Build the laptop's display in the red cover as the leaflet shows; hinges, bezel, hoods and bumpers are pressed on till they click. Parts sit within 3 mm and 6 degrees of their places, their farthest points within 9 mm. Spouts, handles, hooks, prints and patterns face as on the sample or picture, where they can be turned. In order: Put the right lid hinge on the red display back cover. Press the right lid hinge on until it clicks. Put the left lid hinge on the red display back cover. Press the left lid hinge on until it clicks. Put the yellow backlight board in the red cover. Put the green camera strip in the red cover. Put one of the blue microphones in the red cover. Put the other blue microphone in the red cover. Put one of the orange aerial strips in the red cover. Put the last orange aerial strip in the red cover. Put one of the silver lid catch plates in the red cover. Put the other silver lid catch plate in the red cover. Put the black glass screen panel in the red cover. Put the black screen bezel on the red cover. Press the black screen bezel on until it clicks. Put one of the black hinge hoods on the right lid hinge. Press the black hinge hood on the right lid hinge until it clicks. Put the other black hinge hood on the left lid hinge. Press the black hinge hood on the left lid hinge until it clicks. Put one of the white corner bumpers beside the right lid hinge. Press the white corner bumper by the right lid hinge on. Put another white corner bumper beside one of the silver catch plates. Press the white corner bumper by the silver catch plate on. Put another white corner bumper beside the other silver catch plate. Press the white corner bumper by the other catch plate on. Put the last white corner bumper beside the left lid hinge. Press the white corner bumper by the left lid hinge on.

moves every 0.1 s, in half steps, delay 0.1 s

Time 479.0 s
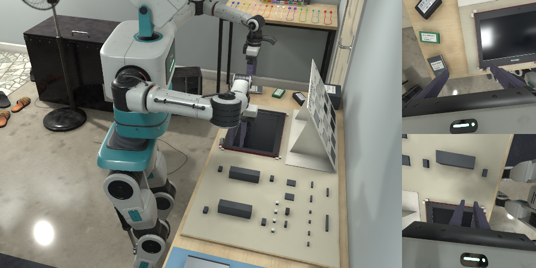C535 R538731564500600500404500526027e518647493 L560714667500600500474500403128e497639707

R549502404
R549498404
R547500405
R547500405
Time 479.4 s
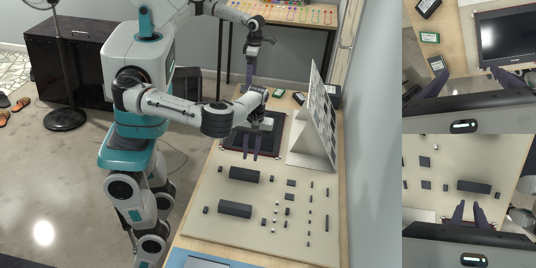C535 R549731542500600500404500526027e511647480 L560714667500600500474500403128e497639707

R549500404
R548500406
R548500406
R549500404
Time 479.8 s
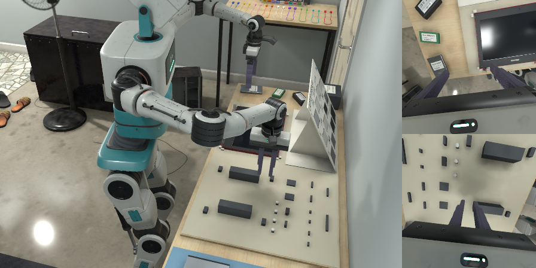C535 R560731521500600500404499526027e505648472 L560714667500600500474500403128e497639707

R547502405
R545506408e497502498
R541510415e502504501
R526518437e503508502
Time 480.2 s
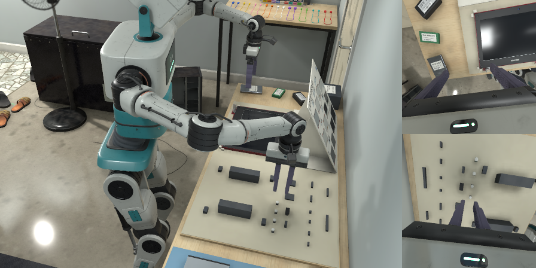C535 R571731500499600500404499527027e504649470 L560714667500600500474500403128e497639707

R512528463
R505524482
R499516493
R499508497
